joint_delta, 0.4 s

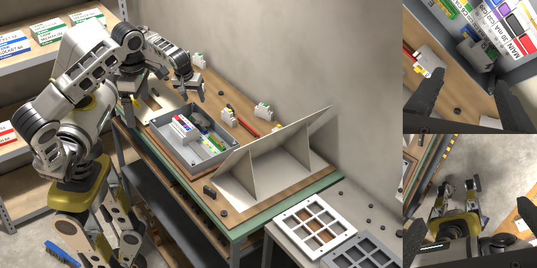R joints 168 28 -122 80 -27 115 -133, 298 -167 533, 0 0 -100, 0 -100 0, 110. L joints 60 88 -49 136 82 -99 -53, 325 359 183, 19 18 -96, -97 17 -16, 61. Torso joints 468. Base. Camera 664 -1083 1281, -16 74 -66, 98 19 -3

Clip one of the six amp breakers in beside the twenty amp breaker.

L416550434557337608207500 B500500500
